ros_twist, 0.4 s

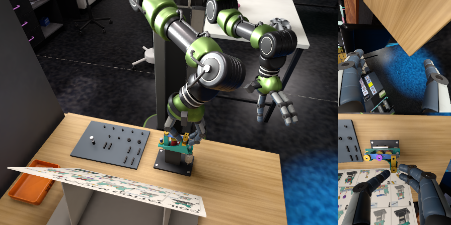R 573 138 1043, 0 6 -100, -5 100 6, 18, tips 0 -18 146, 12 17 147, -12 17 146. L 413 404 1008, 61 33 -72, -63 -34 -69, 126, tips 0 75 145, 12 -74 147, -12 -74 147. Base. Camera 952 165 1533, -68 -13 -72, -20 98 1

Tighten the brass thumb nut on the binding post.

right_twist: {linear: {x: -0.004, y: 0.006, z: -0.003}, angular: {x: -0.02, y: 0.01, z: 1.45}}
right_gripper: {position: 0.016}
right_thumb: {thumb_x: 0.000, thumb_y: 0.008, thumb_z: -0.003}
right_index: {index_x: 0.000, index_y: -0.003, index_z: -0.001}
right_middle: {middle_x: 0.000, middle_y: -0.004, middle_z: -0.001}
left_twist: {linear: {x: 0.000, y: 0.000, z: 0.000}, angular: {x: 0.00, y: 0.00, z: 0.00}}
left_gripper: {position: 0.126}
left_thumb: {thumb_x: 0.000, thumb_y: 0.000, thumb_z: 0.000}
left_index: {index_x: 0.000, index_y: 0.000, index_z: 0.000}
left_middle: {middle_x: 0.000, middle_y: 0.000, middle_z: 0.000}
cmd_vel: {linear: {x: 0.000, y: 0.000}, angular: {z: 0.000}}
